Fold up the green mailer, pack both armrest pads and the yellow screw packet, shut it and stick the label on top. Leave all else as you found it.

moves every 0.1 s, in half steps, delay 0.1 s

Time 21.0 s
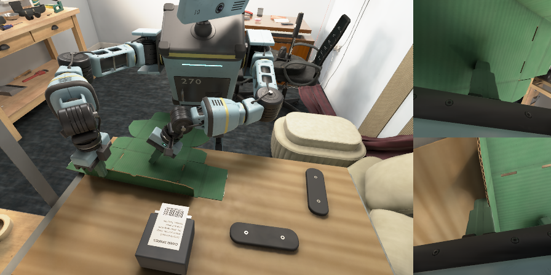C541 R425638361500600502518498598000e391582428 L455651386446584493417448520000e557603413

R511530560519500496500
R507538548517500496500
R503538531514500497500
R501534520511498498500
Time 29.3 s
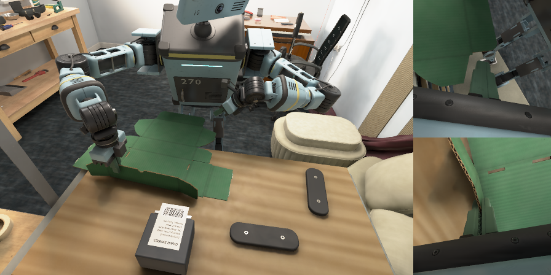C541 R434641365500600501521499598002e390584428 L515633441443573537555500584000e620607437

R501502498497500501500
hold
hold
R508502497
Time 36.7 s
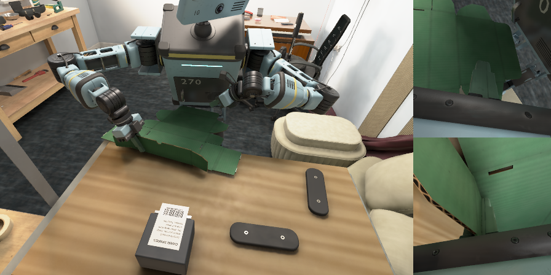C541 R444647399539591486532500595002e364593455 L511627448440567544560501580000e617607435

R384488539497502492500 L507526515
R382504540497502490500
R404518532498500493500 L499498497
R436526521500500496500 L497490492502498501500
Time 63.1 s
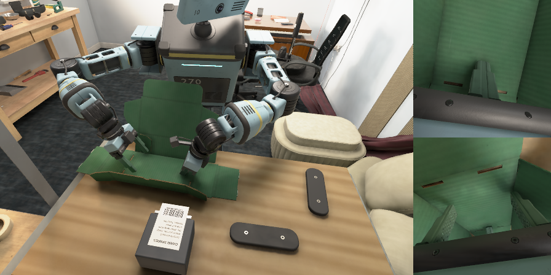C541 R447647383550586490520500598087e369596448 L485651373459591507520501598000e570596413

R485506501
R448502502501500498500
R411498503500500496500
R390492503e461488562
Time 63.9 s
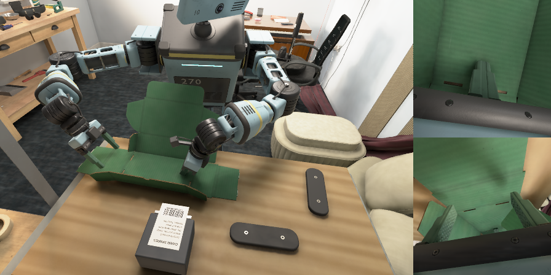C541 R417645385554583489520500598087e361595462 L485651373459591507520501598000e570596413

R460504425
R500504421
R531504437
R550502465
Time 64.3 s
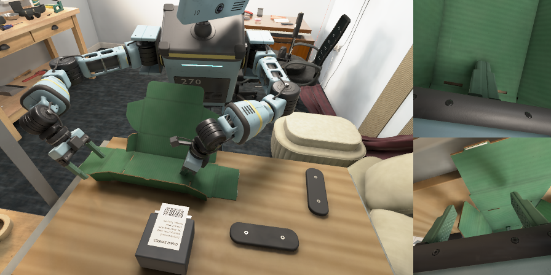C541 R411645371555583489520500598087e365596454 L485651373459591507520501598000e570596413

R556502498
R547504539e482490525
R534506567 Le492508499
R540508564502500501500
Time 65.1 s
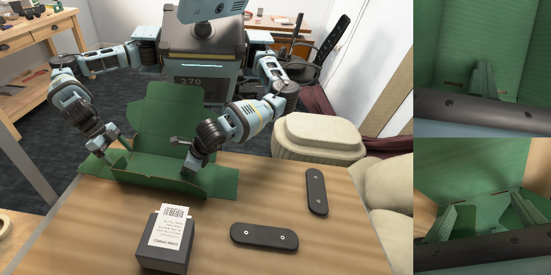C541 R435647383552585489520501598088e364595456 L485651373459591507520501598000e570595413

R567506470503500503500
R542504475
R514504486500500500500
R497502492
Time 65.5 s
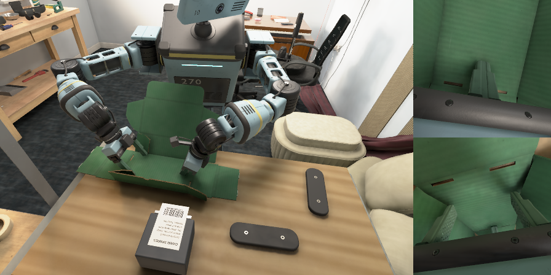C541 R446648379550586490520500598087e371596446 L485651373458591507520501598000e570595413

R484502498
R450500513501500503500
R419496527
R413496525501500503500
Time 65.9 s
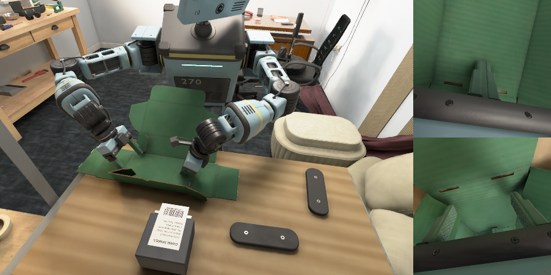C541 R440647381549586489520500598087e369596448 L485651373458591507520501598000e570595413

R428504515
R455518504e487496523
R479534498
R493536495
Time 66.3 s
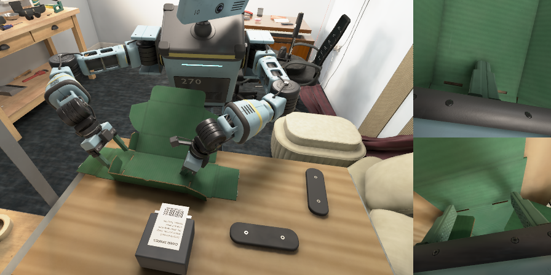C541 R427649385549587490520500598087e363595458 L485651373459591507520501598000e570594413

R497532497
R497532497
hold
hold
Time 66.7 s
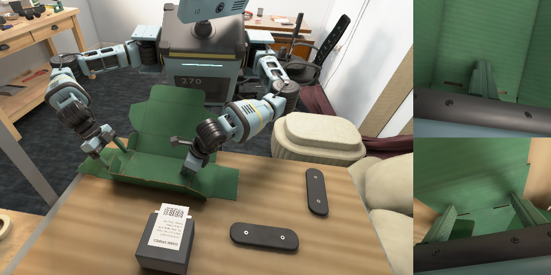C541 R427650385550586490520500598087e363596458 L485651373458591507520502598000e570595413

R493512497501500503522 L503510499504500495540
R484488498 L511478498503500497540
R464458504501500509500 L544454491502500505540
R453426510501500513500 L583436485501500513540
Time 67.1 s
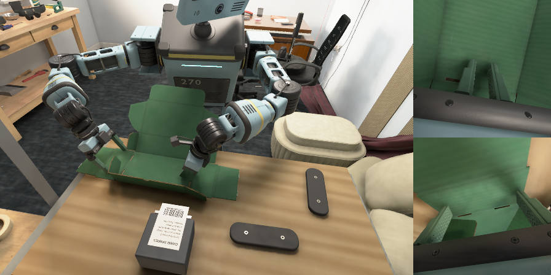C541 R424648385549587491520499598109e362596459 L487648373459591508520500598027e571594413

R449400515505500521500 L624432477504500519540e603486522
R451392516505500526500 L644432476504500519540e613486535
R470430510504500519500 L631458505502496511534e613494545
R490476505 L610492544502490505500e613504556
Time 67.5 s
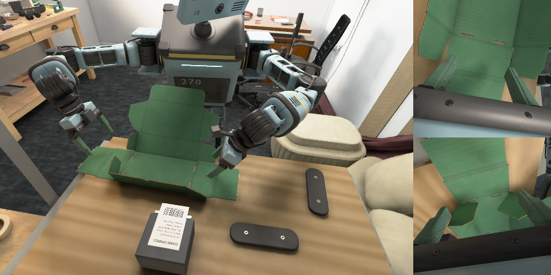C541 R413627388535593492520501598109e361588461 L514633368448585509519501598085e592591418

R497500501501500503500 L599508561501488503500e610508565
R500502500 L596510562501488503500e601506573
L596510562501488503500e593504581
L598510563501488503500e588504589
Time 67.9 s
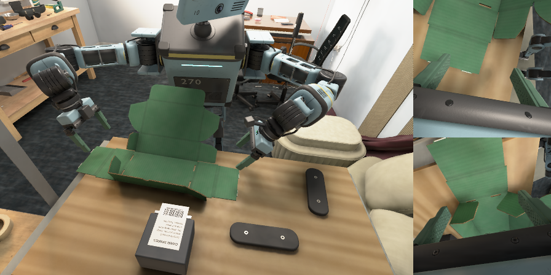C541 R413626388533594493520500598109e361587461 L535634382445583505510501599097e616592432

L598510563501488503500e581506597
L589508558501490503500e567504594
L555506536501494503500
L517504511
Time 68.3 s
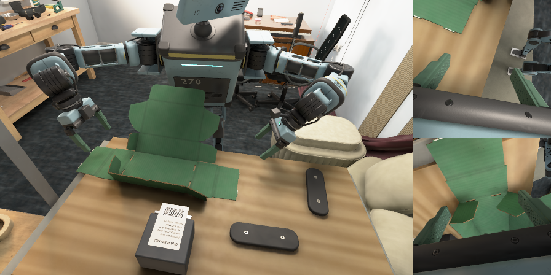C541 R413626388533594493520500598109e361587461 L555636395443582500501501600097e634592452

hold
hold
hold
hold
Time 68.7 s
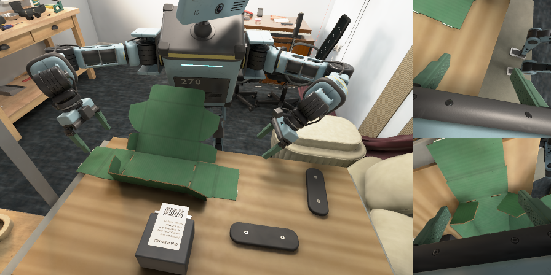C541 R413627388533594493520500598109e361587461 L555636395442582501501500600097e635593455

L500500500
R503500499 L503500499
hold
hold
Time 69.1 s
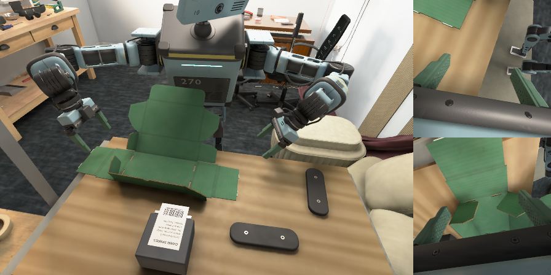C541 R413626388533594493520500598109e361587461 L556636395442582501501500600097e635593455

hold
B501500499
B508496489
B519490472
L495502496 B530484455
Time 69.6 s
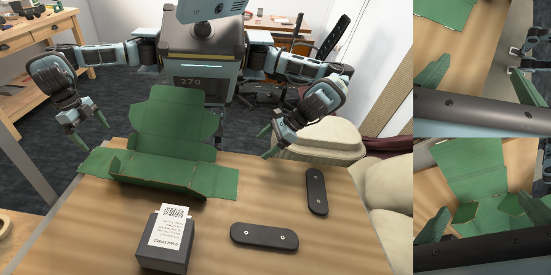C541 R410626389533594492522501597109e360587461 L553636392442581502503501600097e634593452

B536482448
B535482450
B525487464
B512494482
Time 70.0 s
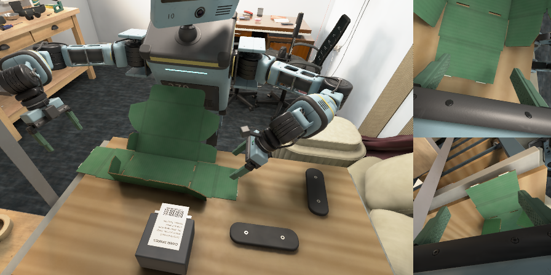C541 R383627387532594488536500593109e346587468 L525636370443582511518500598097e615593420

hold
hold
hold
hold
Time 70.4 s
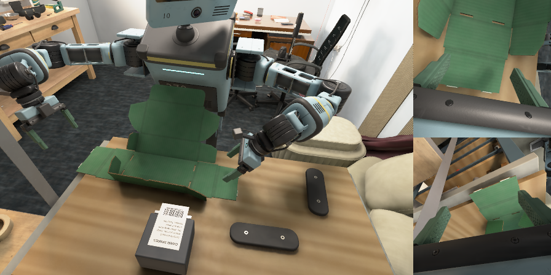C541 R381626389531594487538500593109e343587470 L522636369443582511520500598097e611593413

hold
hold
hold
R542496508499496508500
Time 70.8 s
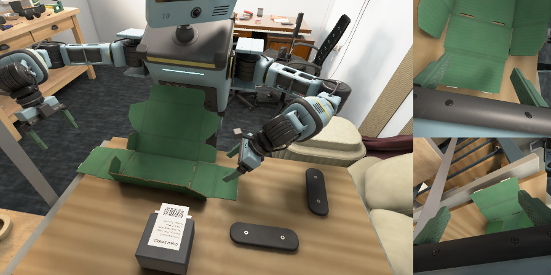C541 R381626389531594487538500593109e343587470 L522636369443582511520500598097e611593413

R585494513498492516500
R603490516498492521500
R602490518499492519500
R599490516499492519500e525474441
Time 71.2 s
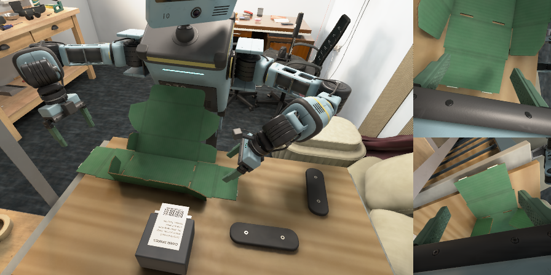C541 R398625392521597487533506594109e345585464 L522636369443582511520500598097e611593413

R599492516499492519500e535470432
R601490517499492519500e543468427
R601490517499492519500
R599490516499490519500
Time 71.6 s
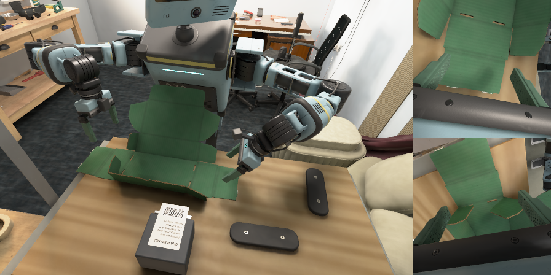C541 R420623395507599487526511596109e352579450 L522636369443582511520500598097e611592413

R592490516500490517500
R557494509498496510500
hold
R499502502500500500500
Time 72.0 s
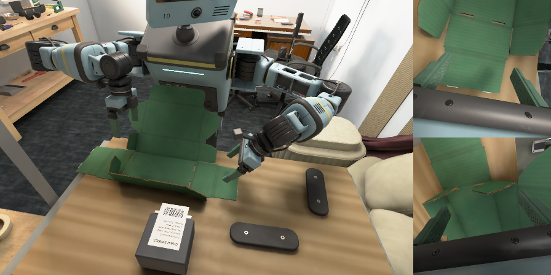C541 R436621398497599486520515597109e365574435 L522636369443582511520500598097e611593413

hold
R501504498
R497518490500498500500
R492536486500496500500
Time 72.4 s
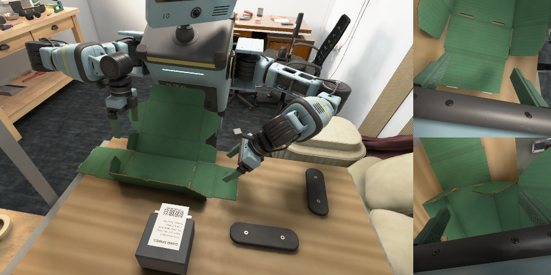C541 R435622398497599486520514597109e365574434 L522636369443582511520500598097e611593413

R492538486
R495530490
R496516483
R495506474
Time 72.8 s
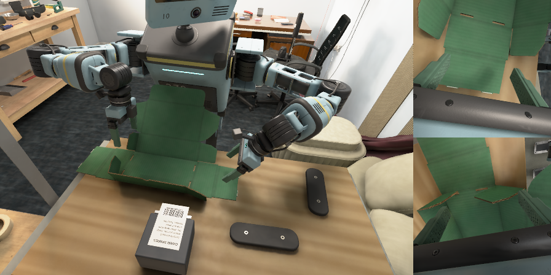C541 R434629395497599486518514597109e365578434 L522636369443582511520500598097e611593413

R495502468e507498492
R494502466e507496492
R494506466505500498500e511500489
R494512466511500498500
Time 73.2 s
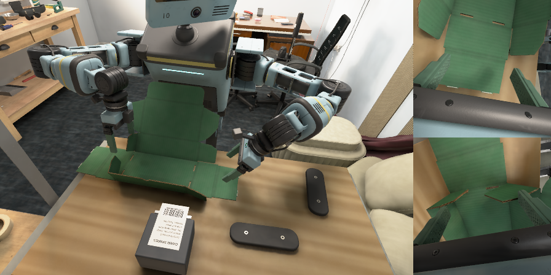C541 R433629388498599487518513597109e366578433 L522636369443582511520500598097e611592413

R493516467514500497500
R495518474514500497500
R496520483509500499500
R497520490504500500500
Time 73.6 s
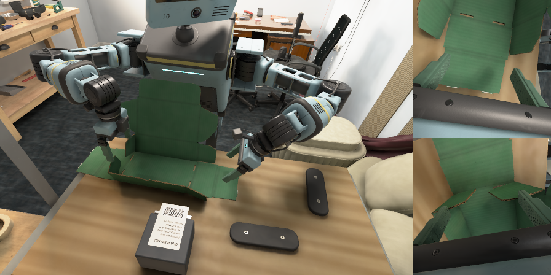C541 R432631382500600499518501598109e369580429 L522636369443582511520500598097e611593413

hold
R498514499
R498514499
hold
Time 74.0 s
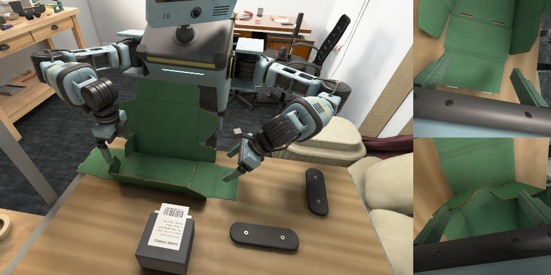C541 R432632381501600501518499598109e370581428 L522636369443582511520500598097e611593413

R499514502497500503460 L499502502
R499518502497500503460 L498516516501498503500
R501520503497500501460 L497532531502498507500
R500520504499500502473 L498534538501498509500
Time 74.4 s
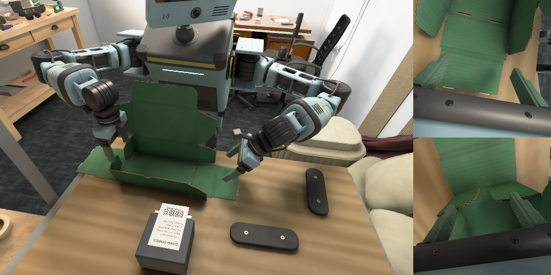C541 R432633381500600500518500598078e370581428 L522639372442581511519500598097e612593414

R500520504 L498530538501500509500
R500520504 L498524538501500509500
R500524504500500500500 L497520537501500509500
R502526507 L491512535502500507500
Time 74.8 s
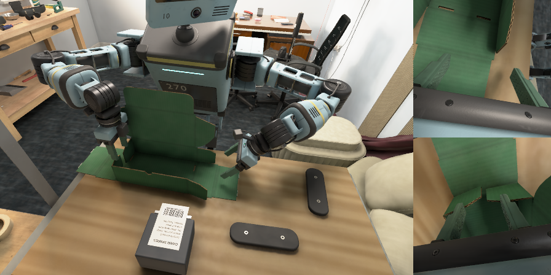C541 R432634381500600499519501598056e370581428 L521645380437576511518501598097e616596420

R502528507 L477506532502500505500
L447504521
L422502502e459502444
L430498460501500492500
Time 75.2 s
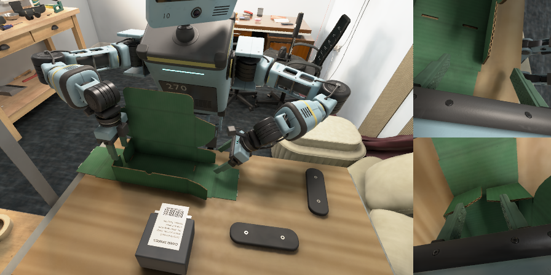C541 R432634381500600499519501598056e370582428 L513646386434574512518500598097e616597420

L449496425501500485500
L449500427502500484500
L439504447501500481500
L427506478501500485500
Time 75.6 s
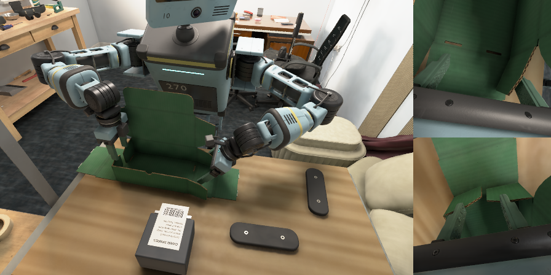C541 R432634381500600499519501598056e370582428 L501646373443581514519497598098e602597404

L419508505502498490500e432492455
L422506519503498493500e435492462
L431504523502498494500e443494470
L460504515e468496483
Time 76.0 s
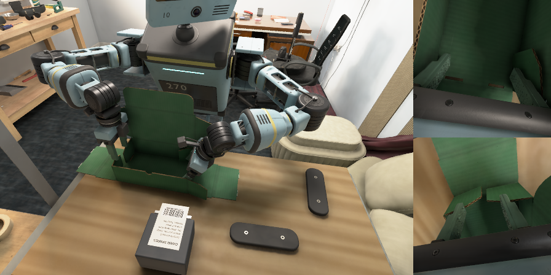C541 R432634381500600499519501598056e370581428 L485647374450585515519494598097e586595393

R500528506 L485502507
L502500501
L514500497
L550500487497500501500
